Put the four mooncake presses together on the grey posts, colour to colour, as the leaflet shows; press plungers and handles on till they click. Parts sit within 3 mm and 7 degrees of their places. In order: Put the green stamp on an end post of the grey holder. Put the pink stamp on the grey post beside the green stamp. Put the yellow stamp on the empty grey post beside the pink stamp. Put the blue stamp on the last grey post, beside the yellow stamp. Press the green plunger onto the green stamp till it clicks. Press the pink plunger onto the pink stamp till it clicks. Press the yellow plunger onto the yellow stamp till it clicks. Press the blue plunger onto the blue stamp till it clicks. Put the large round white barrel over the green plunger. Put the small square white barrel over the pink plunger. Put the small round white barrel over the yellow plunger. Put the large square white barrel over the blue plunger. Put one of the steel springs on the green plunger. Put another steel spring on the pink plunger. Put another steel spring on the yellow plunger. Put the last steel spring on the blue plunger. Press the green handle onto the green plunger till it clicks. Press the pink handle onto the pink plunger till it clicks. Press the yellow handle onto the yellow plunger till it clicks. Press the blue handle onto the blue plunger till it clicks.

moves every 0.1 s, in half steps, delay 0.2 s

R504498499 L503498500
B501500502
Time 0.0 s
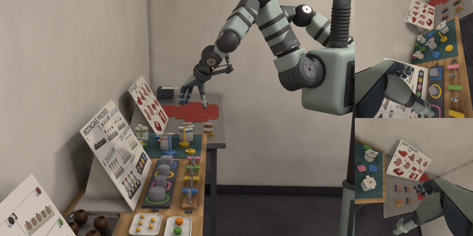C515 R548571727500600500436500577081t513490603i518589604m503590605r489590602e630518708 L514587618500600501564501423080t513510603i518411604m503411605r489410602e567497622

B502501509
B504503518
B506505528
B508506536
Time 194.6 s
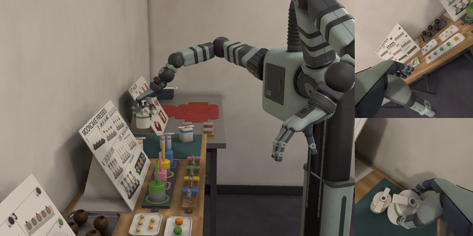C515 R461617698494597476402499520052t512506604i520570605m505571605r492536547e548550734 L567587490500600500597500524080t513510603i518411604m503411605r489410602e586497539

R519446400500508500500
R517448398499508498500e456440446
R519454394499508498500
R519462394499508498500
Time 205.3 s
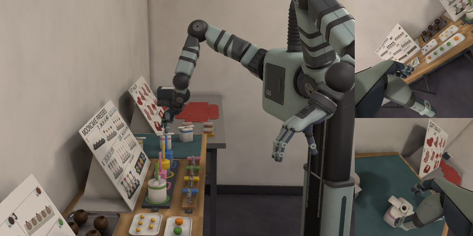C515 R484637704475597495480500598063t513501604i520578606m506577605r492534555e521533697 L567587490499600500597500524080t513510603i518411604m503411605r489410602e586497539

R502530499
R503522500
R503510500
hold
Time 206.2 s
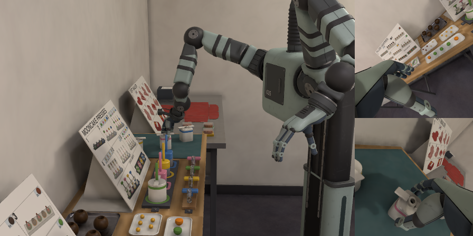C515 R484644703476597495479500598060t513503605i520577606m506575605r492534555e518538695 L567587490499600500597500524080t513510603i518411604m503411605r489410602e586497539

Rt499505500i500496500m500495500
Rt499504500i500496500m500495500
Rt500504500i500496500m500495500
Rt500504500i500496500m500495500
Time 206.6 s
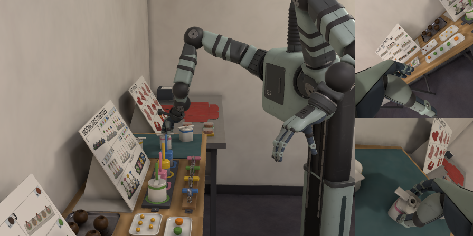C515 R484644703476597495479500598048t513509605i520571606m505569605r492534555e518538695 L567587490499600500597500524080t513510603i518411604m503411605r489410602e586497539

Rt500499500i500495500m500501500
Ri500495500m500501500
Rt500501500i500499500m500499500
Rt501508499i500498499m500496499
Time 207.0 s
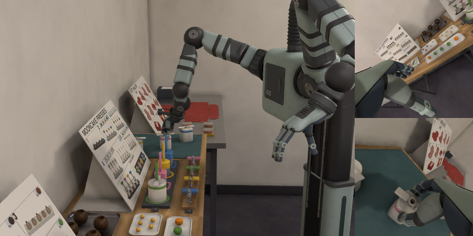C515 R484644703476597495479500598045t512509605i520567606m505567605r492534555e518538695 L567587490499600500597500524080t513510603i518411604m503411605r489410602e586497539

Rt501515498i499495499m500493498r500500498
Rt501519497i499492499m500491498
R502490499r500500498
R501474494500498500500t501518497i499491499m499490498r500500498
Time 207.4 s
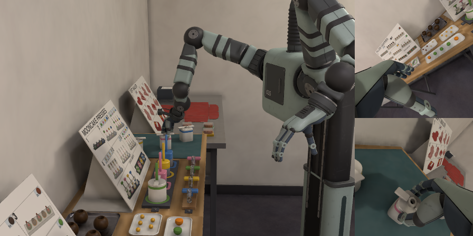C515 R484644703476597495479500598042t513511604i520566605m506566605r492534554e518538695 L567587490499600500597500524080t513510603i518411604m503411605r489410602e586497539

R500454482500494500500r500500498
R503438466500488500500r500500498
R503428446500480500500
R500426430500474500500m500491498r500500498e523446481
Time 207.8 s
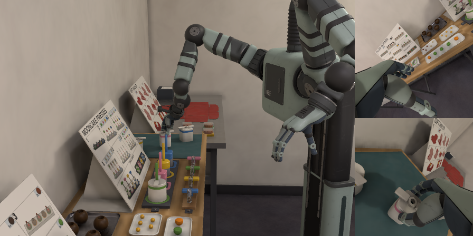C515 R484636699476597494475500597041t513512604i520566605m505566605r492534551e521531695 L567587490500600500597500524080t513510603i518411604m503411605r489410602e586497539

R499428420500472500500e522448477
R498430416500472500500
R498430416500470500500r500501498
R501432416500470500500
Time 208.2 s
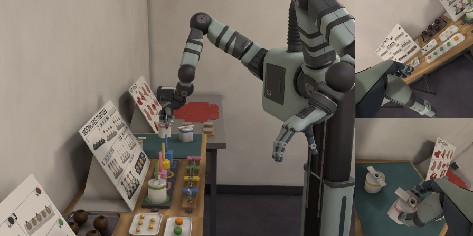C515 R484621683477597489457500590041t513512604i520566605m505566605r492534550e526520690 L567587490499600500597500524080t513510603i518411604m503411605r489410602e586497539

R500432415500470500500
R500434415500468500500
R499440410499468498500r500501499
R498450406497466500500
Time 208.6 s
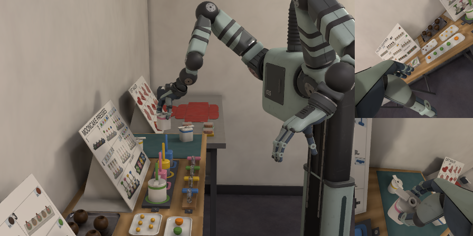C515 R484607665480597485438499579041t513512604i520566605m505566605r492535548e532510683 L567587490500600500597500524080t513510603i518411604m503411605r489410602e586497539

R499466400497464500500e509488470
R498482396500462500500e495498463
R498496396500462500500
R496504394500462500500
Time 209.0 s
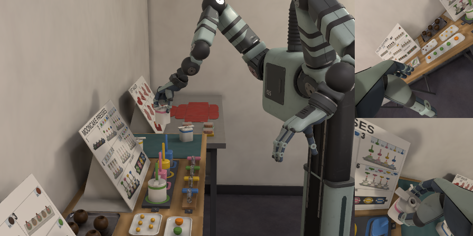C515 R484600647484597481422500563041t513512604i520566605m505566605r492536547e535506676 L567587490499600500597500524080t513510603i518411604m503411605r489410602e586497539

R498508393498462501500
R501510393498462501500
R499510398497462500500
R498512403499464498500
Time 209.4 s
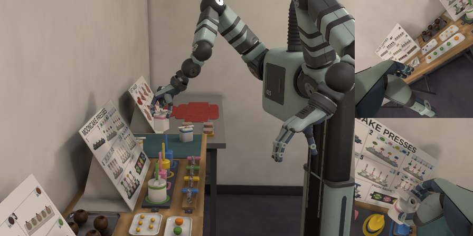C515 R483601624490597478408499540041t513512604i520566605m505566605r492536547e532508665 L567588490500600500597500524080t513510603i518411604m503411605r489410602e586497539

R498518416500470500500t500518497i500491499
R501524432498476501500
R501526450498482501500
R500522469498488501500
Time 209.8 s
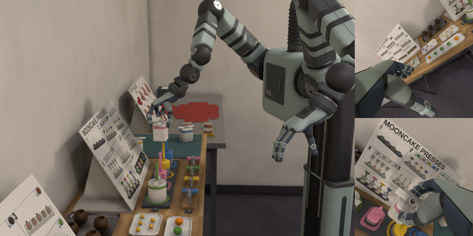C515 R483604604496597476401500517041t512512604i520566605m505566605r492536547e530512656 L567588490499600500597500524080t513510603i518411604m503411605r489410602e586497539

R500516484500492500500
hold
hold
hold
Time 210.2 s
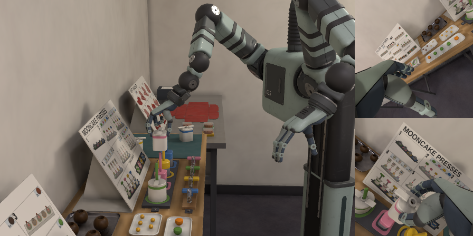C515 R483608598498597476400500509041t512512604i520565605m505566605r492536547e528515653 L567588490499600500597500524080t513510603i518411604m503411605r489410602e586497539

R503508503
R501522502501500502500
R501540502
R500552503
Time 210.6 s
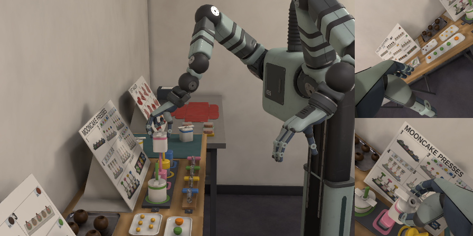C515 R483611598498597476400500509041t512512604i520565605m505566605r492536547e527517652 L567587490499600500597501524080t513510603i518411604m503411605r489410602e586497539

R503558503
R503554503
R503542503
R503530503
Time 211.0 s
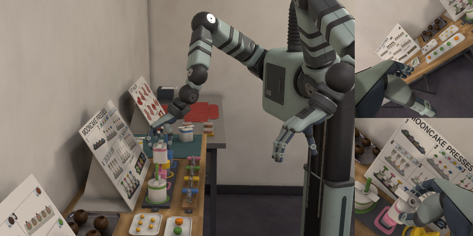C515 R483622598497597476400499509041t512512604i520565605m505566605r492536547e523524648 L567588490500600500597500524080t513510603i518411604m503411605r489410602e586497539

R503524503t502518497
R503524503
R501524502
R501524502
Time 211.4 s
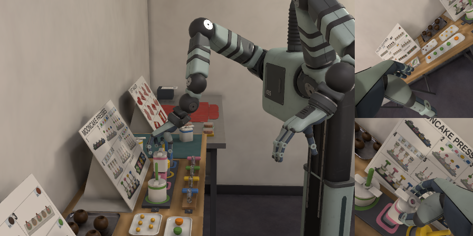C515 R483628598497597476400499509041t512512604i520565605m505566605r492536547e522528646 L567587490499600500597500524080t513510603i518411604m503411605r489410602e586497539

R501528502
R503532503
R503534503
R503532503
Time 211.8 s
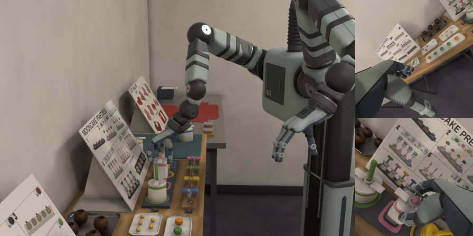C515 R483634598497597476400499509041t512511604i520566605m505566605r492536547e520532645 L567588490499600500597500524080t513510603i518411604m503411605r489410602e586497539

R501528502
R501522502
R503514503
R503508503
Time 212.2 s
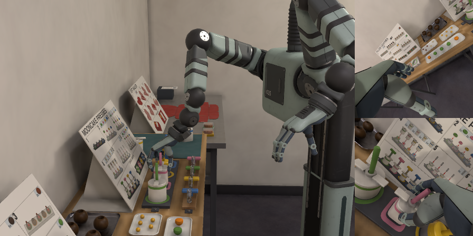C515 R483641598497597476400499509041t512511604i520566605m505566605r492536547e519537643 L567588490499600500597500524080t513510603i518411604m503411605r489410602e586497539

hold
hold
R501498502
hold
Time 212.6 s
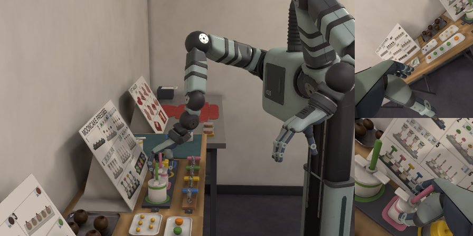C515 R483642598497597476400499509041t512512604i520566605m505566605r492536547e518538642 L567588490499600500597500524080t513510603i518411604m503411605r489410602e586497539

Rt502514498i499493499m500493498
Rt501505500i500498500m500498500
Rt500499500i500501500m500501500
hold
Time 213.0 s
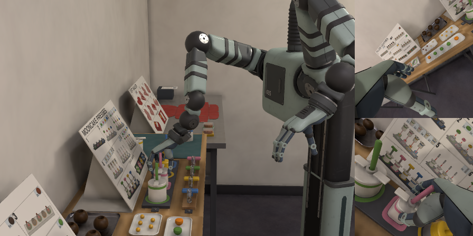C515 R483642598497597476400499509042t513511604i520566605m505566605r492536547e518538642 L567588490499600500597500524080t513510603i518411604m503411605r489410602e586497539

Ri500501500m500501500
Rt500499500i500501500m500501500
Rt500497500i500503500m500503500
Rt500493500i500507500m500506500r500499502
Rt500493500i500508500m500508500r500498505
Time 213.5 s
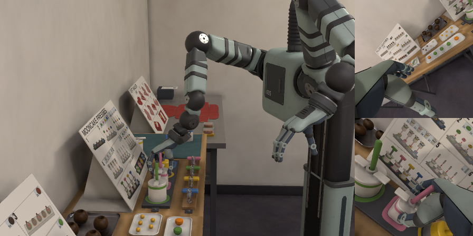C515 R483642598497597476400499509047t512509604i520568605m505568605r492536547e518538642 L567588490499600500597500524080t513510603i518411604m503411605r489410602e586497539

Rt500496500r500498505
Rr500499505
Rr500500504
R501496504
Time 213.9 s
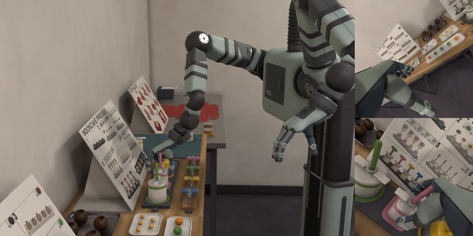C515 R483642598497597476400499509061t512503604i520576605m505576605r492534552e518538642 L567588490499600500597500524080t513510603i518411604m503411605r489410602e586497539

R502480506
R503462510498502501500t500498500i500502500m500502500
R503442523498506501500t500496500i500504500m500504500e507458531
R504430540500510500500
